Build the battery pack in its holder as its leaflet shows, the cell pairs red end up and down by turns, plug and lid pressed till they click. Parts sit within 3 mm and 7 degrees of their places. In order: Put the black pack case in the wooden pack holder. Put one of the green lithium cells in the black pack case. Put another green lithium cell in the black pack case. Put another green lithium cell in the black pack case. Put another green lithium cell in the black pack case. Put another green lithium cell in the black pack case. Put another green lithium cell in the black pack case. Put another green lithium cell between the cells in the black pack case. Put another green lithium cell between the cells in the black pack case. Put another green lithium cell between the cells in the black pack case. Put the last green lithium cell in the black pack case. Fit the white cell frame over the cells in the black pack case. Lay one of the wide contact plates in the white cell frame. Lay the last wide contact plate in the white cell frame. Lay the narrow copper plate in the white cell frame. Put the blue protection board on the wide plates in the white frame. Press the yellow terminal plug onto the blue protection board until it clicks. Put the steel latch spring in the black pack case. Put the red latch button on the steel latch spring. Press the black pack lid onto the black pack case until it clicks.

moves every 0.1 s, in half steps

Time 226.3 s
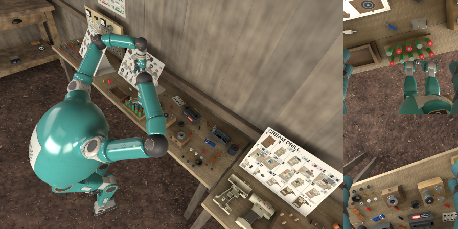C547 R485695424501600500451500587126t500425646i512574647m488574647e504662356 L471705517500600499549499413126t500575645i512426647m488426647e403664541

hold
E509501
E529505
E548508
E552509
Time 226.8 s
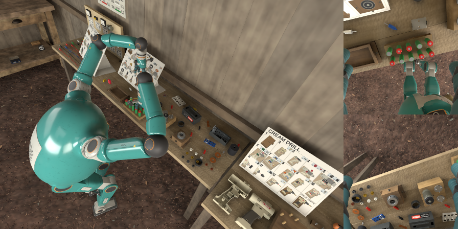C547 R485695424501600500451500587126t500425646i512574647m488574647e504662356 L471705517500600499549499413126t500575645i512426647m488426647e403664541

E536506
hold
hold
hold
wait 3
E497502
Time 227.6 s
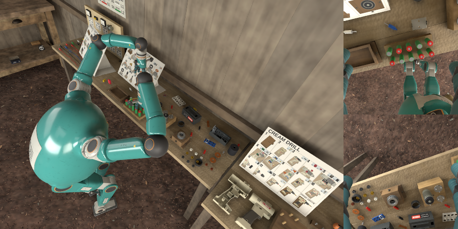C547 R485695424501600500451500587126t500425646i512574647m488574647e504662356 L471705517500600499549499413126t500575645i512426647m488426647e403664541

E479512
E449530
E419547
E403556
E409553
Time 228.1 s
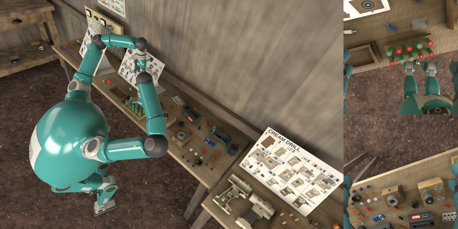C547 R485695424501600500451500587126t500425646i512574647m488574647e504662356 L471705517500600499549499413126t500575645i512426647m488426647e403664541

E436537
hold
hold
hold
hold
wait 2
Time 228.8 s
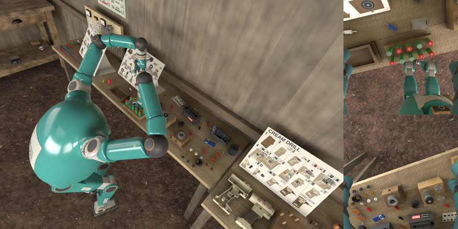C547 R485695424501600500451500587126t500425646i512574647m488574647e504662356 L471705517500600499549499413126t500575645i512426647m488426647e403664541

R522500496500496500500 L519506486500516500500t500498500i500502500m500502500
R546502490500490500500 L538512473500532500500t500490500i500510500m500510500
R562504487500488500500 L553518466500542500500t500488500i500512500m500512500
R567504487500486500500 L556518463500546500500t500489500i500511500m500511500
R567502487500486500500 L556518461500548500500t500492500i500511500m500511500
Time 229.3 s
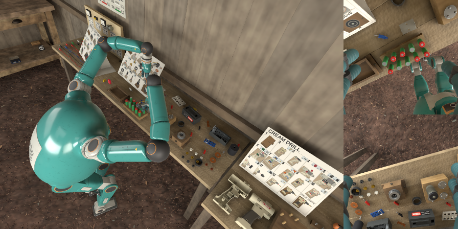C547 R497696421500600500443500582126t500425646i512574647m488574647e506666353 L482708510500600499522499402107t500563646i512438647m488438647e414665538

R567502487500486500500 L556518461500548500500t500494500i500511500m500511500e556504471
R568502489500486500500 L556518461501548498500t500495500i500504500m500504500e556504468
R568502489501486498500 L556518461501548498500t500494500i500504500m500504500e556510468
R567502487499486497500 L556518461500548500500t500499500i500501500m500501500e555514465
R567502487498486499500 L556516461500548500500t500496501i500508500m500508500e556514461
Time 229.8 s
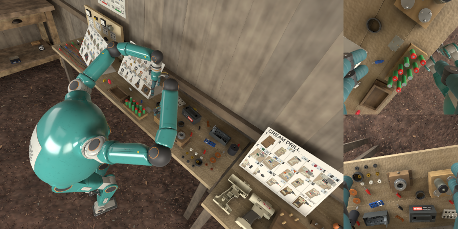C547 R516696418500600500433500574126t500425646i512574647m488574647e508671351 L497713500500600500476500403090t500555646i512448647m488448647e430667529

R568504489498484499500 L558518462500548500500t500500499i500502500m500502500e554516460
R569502487501486498500 L559518460500548500500t500497500i500502500m500502500
R567502487501486498500e502502504 L557518459499548497500t500485499i500510500m500510500
R567504487498486499500e498496506 L556518461499548497500t500498500i500499500m500499500
R567502487499486497500e500494510 L555518462500548500500
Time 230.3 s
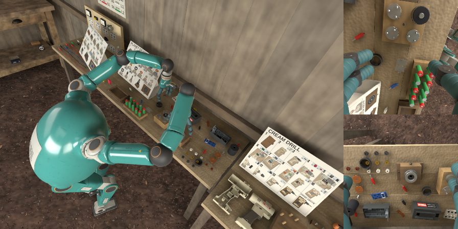C547 R534697414499600500423500564126t500425646i512574647m488574647e509672353 L513718489500600500435500424073t500545646i512456647m488456647e445672516

R568502489501486498500 L555516462500548500500
R569502487500486500500 L548514465501542498500
R567502487498486499500e504500522 L538512473501532498500
R556502490499488497500e499490519 L521506487500516500500
R542500492499490497500e500492517 L505502496
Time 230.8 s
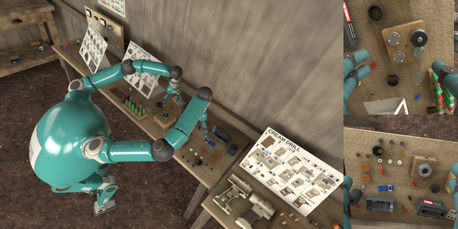C547 R551698411499600500416499554126t500425646i512574647m488574647e510672358 L524721481499600500414500449083t500551646i512450647m488450647e454677502

R522500496 L500500500501500498500
R508500498
hold
hold
B500500501
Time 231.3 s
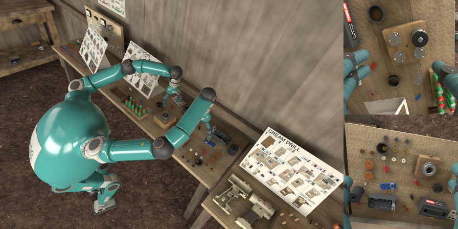C547 R555698410500600500414500551126t500425646i512574647m488574647e511671360 L524721481500600500414500449084t500551646i512450647m488450647e454677502

B500500510
B500500526
R499500502 B500500543
B500500555
B500500561
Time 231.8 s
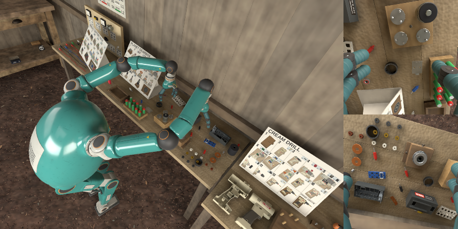C547 R555698429500600500409500541126t500425646i512574647m488574647e516671374 L515721496500600500421500439084t500551646i512450647m488450647e443677509

B500500562
B500500556
B500500544
B500500528
B500500511
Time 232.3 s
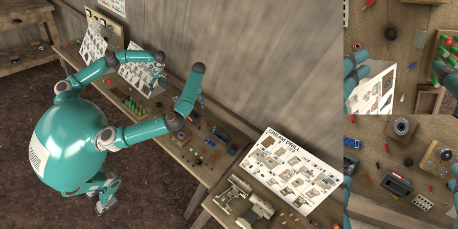C547 R549698460500600499403500524126t500425646i512574647m488574647e522671398 L498721518500600500433500426084t500551646i512450647m488450647e425677517

B500498501
B501495499
B502492500
B503489500
B504486500
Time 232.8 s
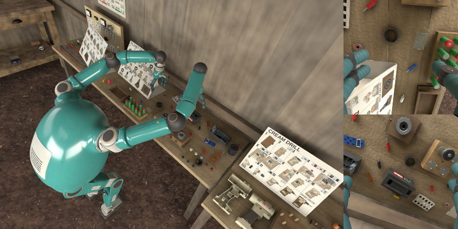C547 R552698458500600500403500523126t500425646i512574647m488574647e525671396 L501721516500600500433500425084t500551646i512450647m488450647e428677515

B505483500
B505480500
B506477500
B506475501
B507473501
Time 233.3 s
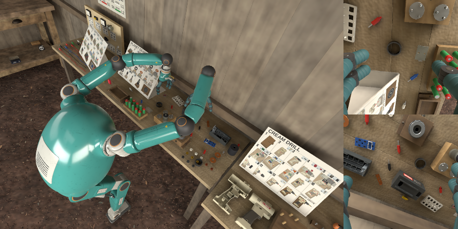C547 R562698452500600500403500523126t500425646i512574647m488574647e535671391 L511721511500600500433500425084t500551646i512450647m488450647e438677510

B508471500
B508468500
B509467500
B509465500
B509464500
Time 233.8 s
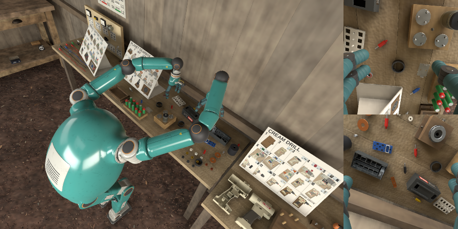C547 R578698444500600500403500523126t500425646i512574647m488574647e551671382 L527721502500600500433500425084t500551646i512450647m488450647e454677501

B509463501
B510462500
B510461500
B510461500
B510461500
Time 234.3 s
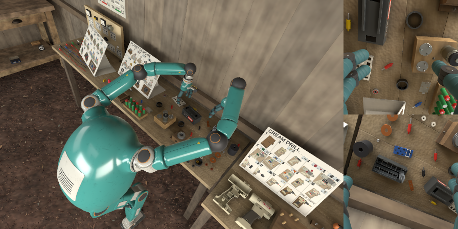C547 R597698434500600500403500523126t500425646i512574647m488574647e570671372 L546721492500600500434500425084t500551646i512450647m488450647e473677490

B510461500
B510462501
B510463501
B510463500
B509464500
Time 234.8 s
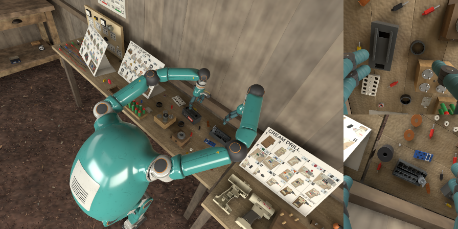C547 R616698424500600500403500523126t500425646i512574647m488574647e589671362 L565721482500600500434500425084t500551646i512450647m488450647e492677480

B509466500
B508468500
B508470500
B507472500
B507474500
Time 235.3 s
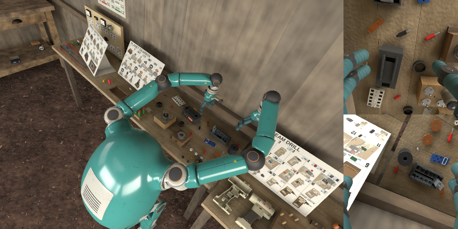C547 R632698415500600500403500523126t500425646i512574647m488574647e605671353 L581721473500600500434500425084t500551646i512450647m488450647e508677472

B506476500
B506479501
B505482501
B504485500
B503487500
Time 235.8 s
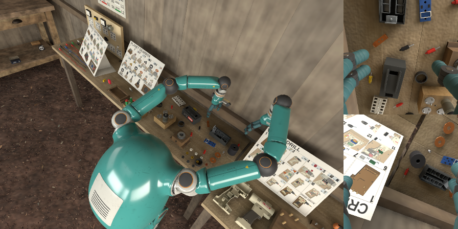C547 R642698410500600500403500523126t500425646i512574647m488574647e615671348 L591721468500600500434500425084t500551646i512450647m488450647e518677466

B502490500
B501494500
B501497500
hold
hold
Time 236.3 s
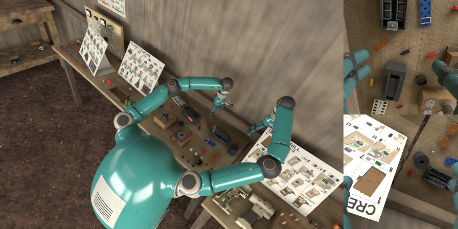C547 R645698408500600500403500523126t500425646i512574647m488574647e618671346 L593721466500600500434500425084t500551646i512450647m488450647e520677465

B500498500
B501497500
B501496500
B501495500
B501494500
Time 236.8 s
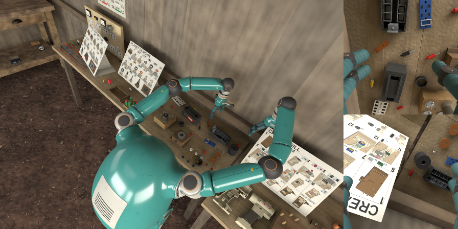C547 R646698407500600500403500523126t500425646i512574647m488574647e619671345 L595721465500600500434500425084t500551646i512450647m488450647e522677464

B502494500
B502494500
B502493500
B502492500
B502491500
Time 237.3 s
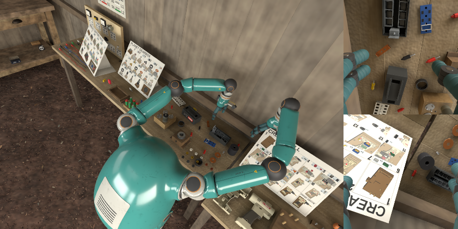C547 R650698406500600500403500523126t500425646i512574647m488574647e623671344 L598721464500600500434500425084t500551646i512450647m488450647e525677462

B502491500
B503491500
B503490500
B503490500
B502490500
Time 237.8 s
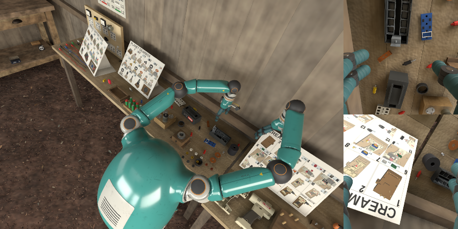C547 R655698403500600500403500523126t500425646i512574647m488574647e628671341 L603721461500600500434500425084t500551646i512450647m488450647e530677460

B502490500
B503489500
B503489500
B503490500
B502491500
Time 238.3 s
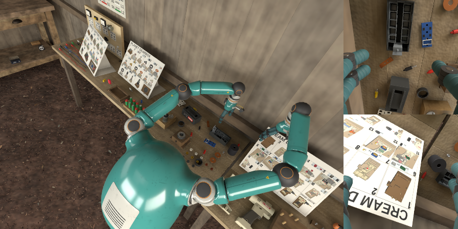C547 R660698400500600500403500523126t500425646i512574647m488574647e633671338 L609721458500600500434500425084t500551646i512450647m488450647e535677457

B502491500
B502491500
B503491500
B502491500
B502492500
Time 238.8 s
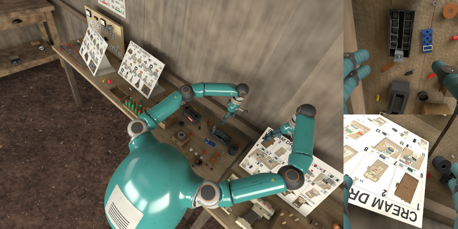C547 R664698398500600500403500523126t500425646i512574647m488574647e637671336 L613722456500600500434500425084t500551646i512450647m488450647e540677454

B502493500
B502494500
B501494500
B501495500
B501496500
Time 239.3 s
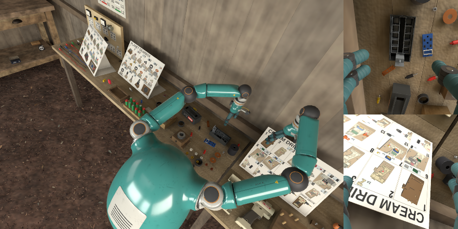C547 R667698396500600500403500523126t500425646i512574647m488574647e640671334 L616721454500600500434500425084t500551646i512450647m488450647e543677452

B501497500
B501498500
hold
B500499500
hold
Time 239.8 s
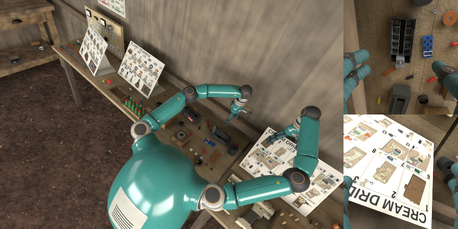C547 R668698396500600500403500523126t500425646i512574647m488574647e641671334 L617721454500600500434500425084t500551646i512450647m488450647e544677452

hold
hold
hold
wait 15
R485508484500506500500 L507518492
R469518466500510500500 L515536486500502500500
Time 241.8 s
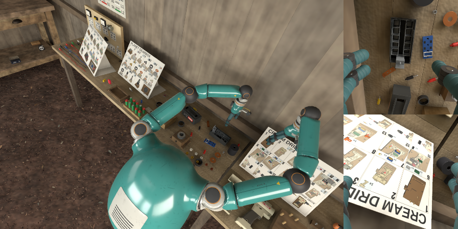C547 R667698394500600499403500525126t500425646i512574647m488574647e642672331 L618723453500600500434500425084t500551646i512450647m488450647e544678452

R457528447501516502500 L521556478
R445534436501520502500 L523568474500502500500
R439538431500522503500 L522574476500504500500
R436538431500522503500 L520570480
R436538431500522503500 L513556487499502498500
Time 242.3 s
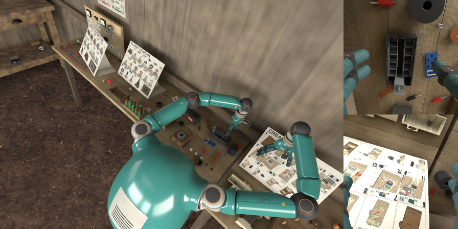C547 R653708378501600500409501542126t500425646i512574647m488574647e642678309 L623741447500600501432500427084t500551646i512450647m488450647e549687450

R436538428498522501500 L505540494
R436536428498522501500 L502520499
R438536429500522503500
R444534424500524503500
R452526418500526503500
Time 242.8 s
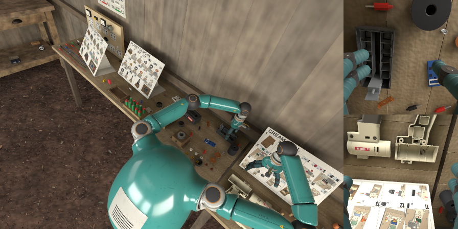C547 R636718358501600500420501560126t500425646i512574647m488574647e636685287 L624746446500600500431500427084t500551646i512450647m488450647e550690451

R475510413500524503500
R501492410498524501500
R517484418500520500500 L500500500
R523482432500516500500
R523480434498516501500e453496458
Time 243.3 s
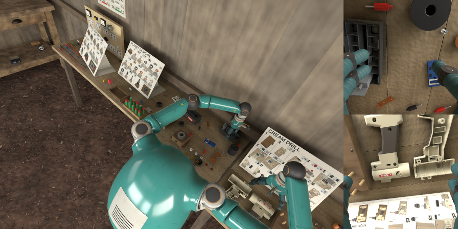C547 R636717335500600501434500575126t500425646i512574647m488574647e624693270 L624746446500600500431500427084t500551646i512450647m488450647e549690451

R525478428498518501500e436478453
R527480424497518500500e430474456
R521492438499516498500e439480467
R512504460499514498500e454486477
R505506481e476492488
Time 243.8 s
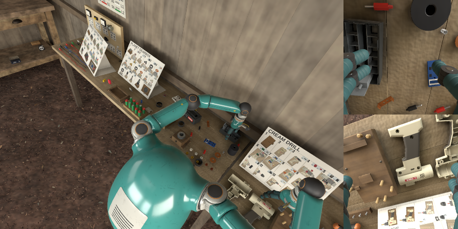C547 R641713318500600500447500585126t500425646i512574647m488574647e608688259 L624746446500600500431500427084t500551646i512450647m488450647e550690451

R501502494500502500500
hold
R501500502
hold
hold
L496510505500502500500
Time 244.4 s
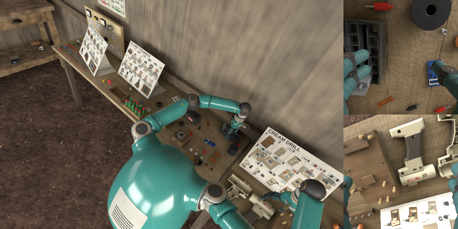C547 R641714317500600500448500585126t500425646i512574647m488574647e607688259 L624746446500600500431500427084t500551646i512450647m488450647e549689451

L493526513500504500500
L490540520500506500500
L490546523500506500500
L491540517500506500500
L493530511
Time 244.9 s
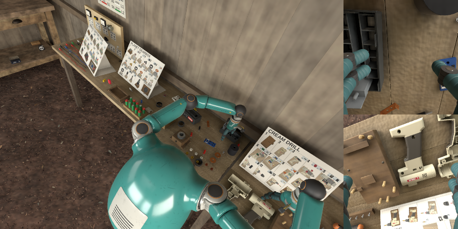C547 R641714317500600500448500585126t500425646i512574647m488574647e607688259 L621756451500600500428500431084t500551646i512450647m488450647e547694456

L498522504
L500520500
L500518500
L500518500
L500514500
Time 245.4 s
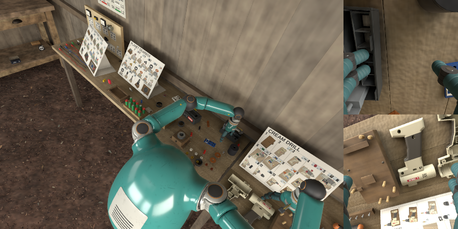C547 R641714317500600500448500585126t500425646i512574647m488574647e607688259 L621762451500600500428500431084t500551646i512450647m488450647e547697457

hold
hold
L499500498
L488500494
L475500487
L468500485
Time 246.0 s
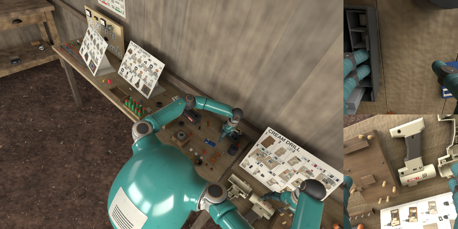C547 R641714317500600500448500585126t500425646i512574647m488574647e607688259 L619762450500600500428500431084t500551646i512450647m488450647e545696460

L468500485e476482521
L468500485
L468500485
L469500483
L469500483
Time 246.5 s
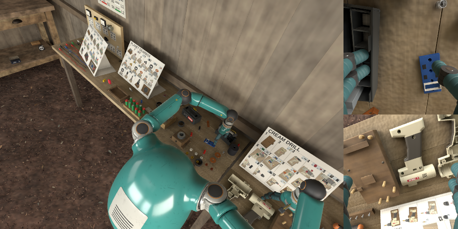C547 R641714317500600500448500585126t500425646i512574647m488574647e607688259 L610762445501600500428501431084t500551646i512450647m488450647e539693465

L471500485
L472500486
L484500492
L496496498
L502476499
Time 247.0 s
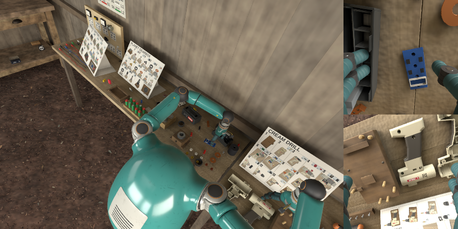C547 R641714317500600500448500585126t500425646i512574647m488574647e607688259 L605762442501600500428501431084t500551646i512450647m488450647e535691467

L508456501
L532450503
L559456505
L575462505
L578466506
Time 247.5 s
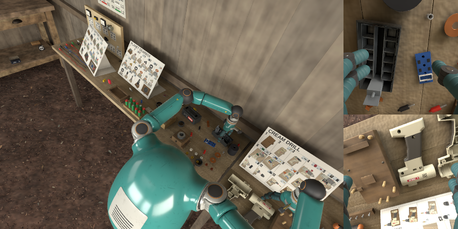C547 R641714317500600500448500585126t500425646i512574647m488574647e607688259 L616750443500600500428500431084t500551646i512450647m488450647e543689459

L566474504
L549482505
L525490503
L508496501
hold
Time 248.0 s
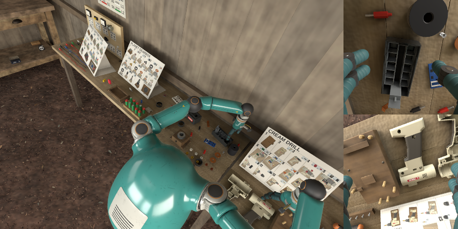C547 R641714317500600500448500585126t500425646i512574647m488574647e607688259 L627746444500600500428500431084t500551646i512450647m488450647e552690448

hold
L492520506500506500500
L487542513500510500500
L485552517500512500500
L484552515500512500500
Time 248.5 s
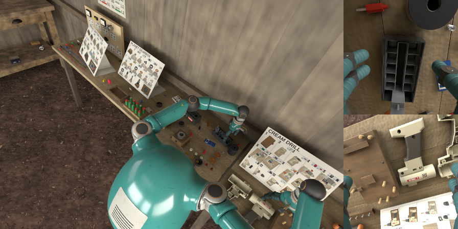C547 R641714317500600500448500585126t500425646i512574647m488574647e607688259 L624754447500600500423500437084t500551646i512450647m488450647e550693452

L489544509500508500500
L495534504500504500500
L498530501
L500528500
L500516500
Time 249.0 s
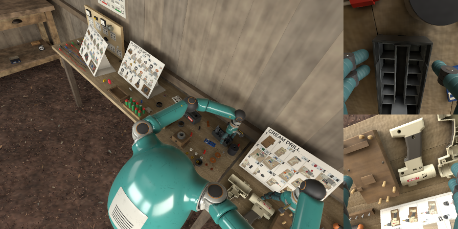C547 R641714317500600500448500585126t500425646i512574647m488574647e607688259 L623763448500600500421500439084t500551646i512450647m488450647e549698455

hold
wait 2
Lt500495500i500504500m500504500
hold
Li500504500m500504500
Li500504500m500504500
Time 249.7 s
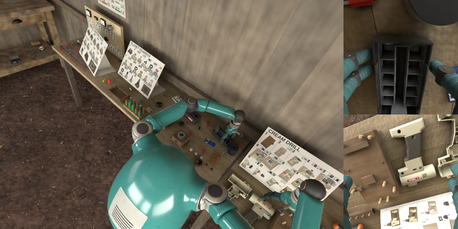C547 R641714317500600500448500585126t500425646i512574647m488574647e607688259 L623763448500600500421500439076t500547646i512454647m488454647e549698455

Lt500499500i500504500m500504500
Lt500498500i500505500m500504500
Lt500497500i500505500m500505500
Li500505500m500505500
Lt500496500i500505500m500505500
Lt500500499i500500499m500505500
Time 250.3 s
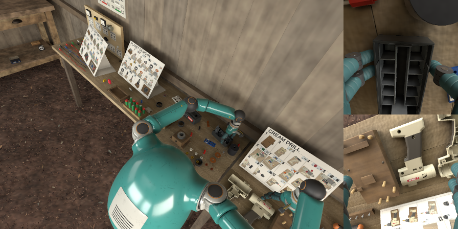C547 R641714317500600500448500585126t500425646i512574647m488574647e607688259 L623763448500600500421500439067t500544646i512460647m488461647e549698455

Lt500497499i500502499m500502499
Lt500491499i500506499m500506499
Lt500484499i500511499m500510499
Lt500483498i500512499m500511499
L500486500t500483497i500514498m500513498
L500462500t500483498m500514498
L496434501500492500500e495460496
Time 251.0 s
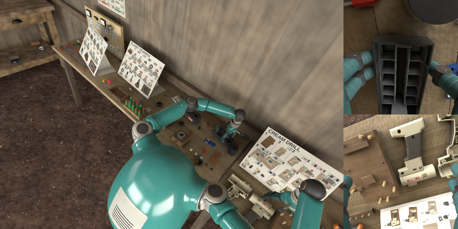C547 R641714317500600500448500585126t500425646i512574647m488574647e607688259 L623760448500600500421500439064t500542645i512461646m488461647e548697455

L488412504500478500500e488444497
L481398508500466500500
L476396508500458500500
L475394510500456500500
L471400512498454501500
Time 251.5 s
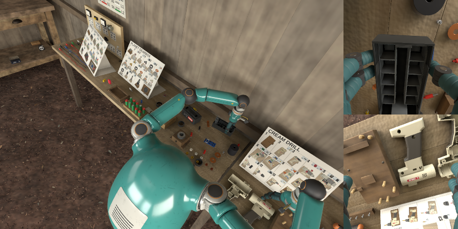C547 R641714317500600500448500585126t500425646i512574647m488574647e607688259 L618733450501600500444500417064t500542645i512461646m488462647e543681455

L456416519500452500500
L430446527501452502500
L410474537501452502500
L402490540498452501500
L399498540498454501500e404480552
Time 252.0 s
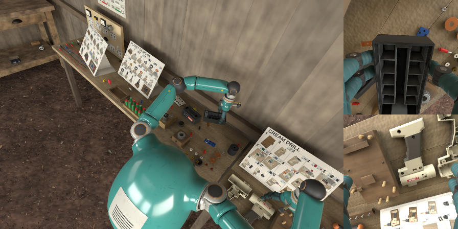C547 R641714317500600500448500585126t500425646i512574647m488574647e607688259 L598720458501600500487500401064t500542645i512461646m488462647e525672466

L401502539498456501500e400484544
L401500539498456501500e400490537
L399502540500456503500
L399500540501456502500
L401500539500456500500
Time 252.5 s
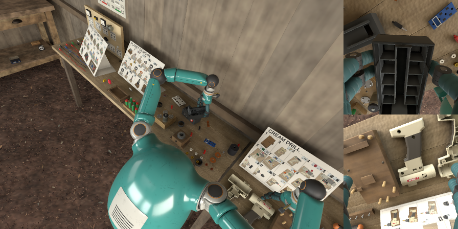C547 R641714317500600500448500585126t500425646i512574647m488574647e607688259 L570720468500600500529500404064t500542645i512461646m488462647e497670476

L402500540498454501500
L402500540498454501500e404508504
L401500539500456503500e405510498
L401498539500456503500e408518495
L402500540500456500500e410524491
